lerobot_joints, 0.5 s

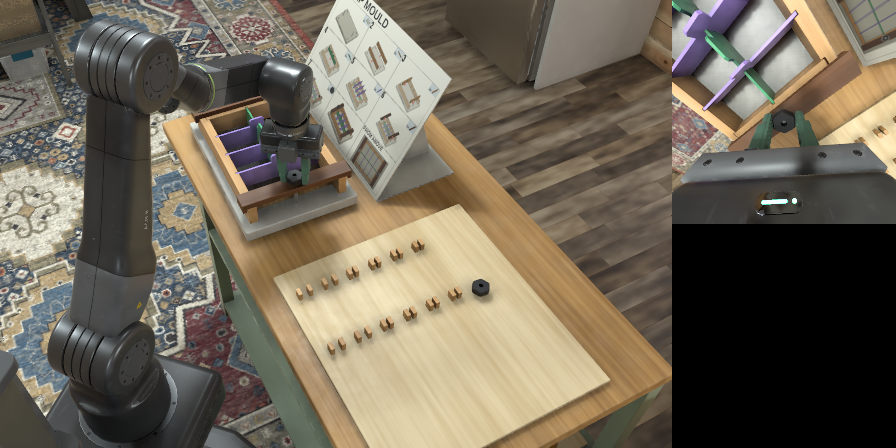R joints 8 35 83 -1 62 165, 536 -144 102, 0 0 -100, 12 -99 0, 32. Torso joints 348. Base. Camera -395 -523 1084, 63 20 -75, 30 -96 -1
{"j1.pos": 8.1, "j2.pos": 34.5, "j3.pos": 83.3, "j4.pos": -0.6, "j5.pos": 62.4, "j6.pos": 165.1, "grip.pos": 29, "t1.pos": 347.8, "forward.pos": 0.0, "left.pos": 0.0, "turn_left.pos": 0.0}

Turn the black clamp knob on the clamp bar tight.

{"j1.pos": 8.0, "j2.pos": 34.8, "j3.pos": 82.9, "j4.pos": -0.7, "j5.pos": 62.9, "j6.pos": 162.7, "grip.pos": 41, "t1.pos": 347.7, "forward.pos": -0.1, "left.pos": -0.1, "turn_left.pos": 0.0}
